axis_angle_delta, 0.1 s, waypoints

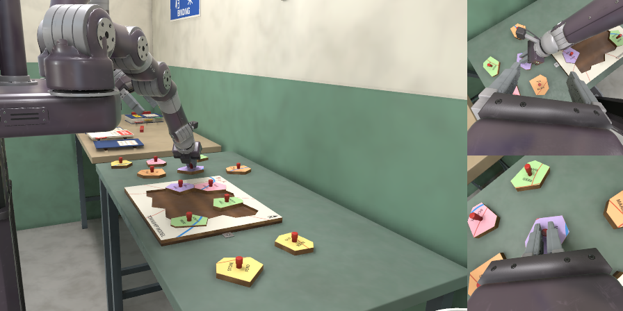R 485 333 33, 40 61 -68, 83 -56 0, 13. L 319 319 252, 55 -40 -73, -69 -71 -13, 94. Base. Camera -36 -1005 431, 45 86 -25, 89 -46 2

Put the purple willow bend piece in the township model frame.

right position: 0.0 0.0 0.1; rotation: 0.03 0.76 -0.65 0.4; gripper: 0.0
left position: 0.0 0.0 0.0; rotation: 0.70 -0.72 -0.02 0.1
base: 0.0 0.0 0.0
